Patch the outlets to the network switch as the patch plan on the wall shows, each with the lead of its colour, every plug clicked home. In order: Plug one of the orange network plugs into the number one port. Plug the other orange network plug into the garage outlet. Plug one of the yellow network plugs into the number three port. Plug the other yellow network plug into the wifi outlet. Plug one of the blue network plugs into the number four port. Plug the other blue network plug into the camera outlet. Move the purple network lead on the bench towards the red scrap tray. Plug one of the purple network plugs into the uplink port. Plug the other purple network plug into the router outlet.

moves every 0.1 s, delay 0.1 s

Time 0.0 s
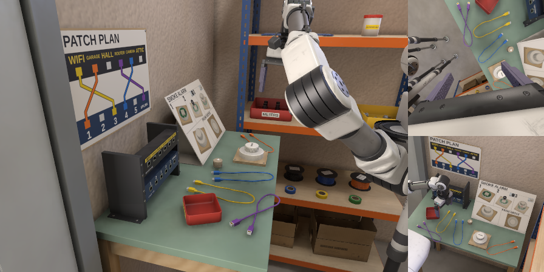C522 R555546450492600498414494550110e550529373

hold
R500497500
R500491500e500491500
R500482500e500482500
R500475500e500476500
R500472500e501475502
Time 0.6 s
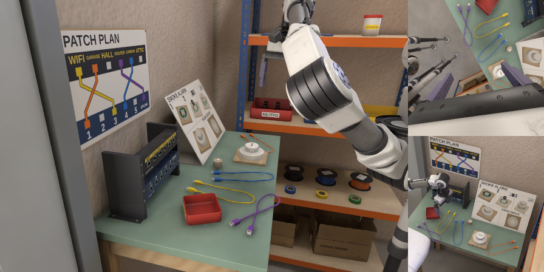C522 R555541450492600498414494550110e550526373

R500475500e501477501
R500479500e500479500
R500481500e499480499
R500484500e499480498
R500491500e499486498
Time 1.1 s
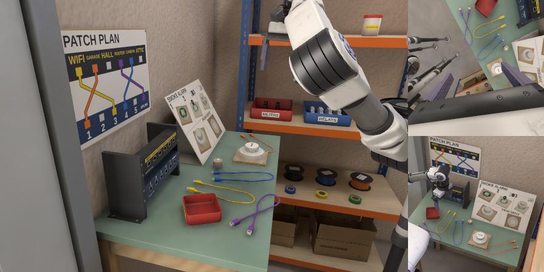C522 R555529450492600498414494550110e550514373

R500497500
hold
hold
hold
R501505512501497499460
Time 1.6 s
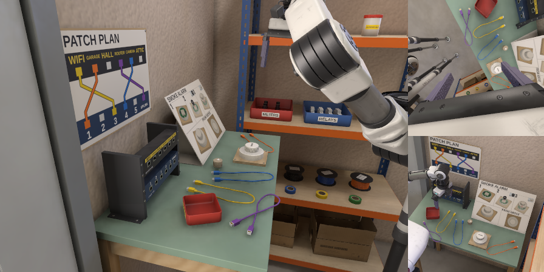C522 R555528450492600498414494550110e550511373

R502513526503494498460
R502523541504491497460e486507527
R503531550505489497500e481512534
R503535555506488497500e476521541
R503535556507488497460e479521541
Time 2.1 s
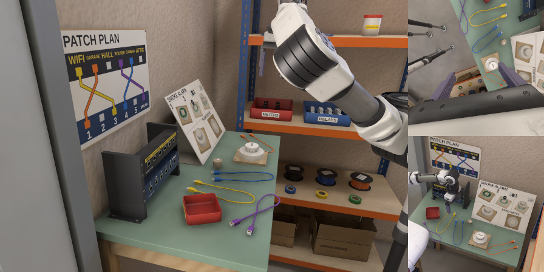C522 R555538468496600502408495538090e545513382

R503535556507488497460e481522541
R503536556507488497460e483525542
R504536556507488498470
R503536557507488498500
R502535556508488499500e492527541
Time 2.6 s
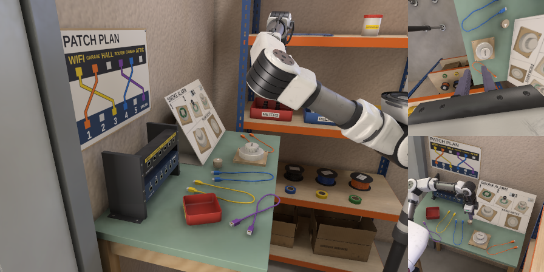C522 R556556496499599513402497517024e536524404

R502536556508488499500
R502538555508488499500
R501538555508488499500
R501538554508488499500e503518534
R501539553508487500500e506516535
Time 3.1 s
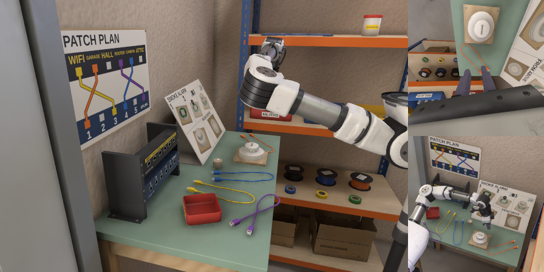C522 R557575524497597524400498496024e534535424

R500541552507487500500e507517533
R500542551507488501500e509520535
R500542551508488501500e511521535
R500541551508488501500e514521536
R499541551508488501500
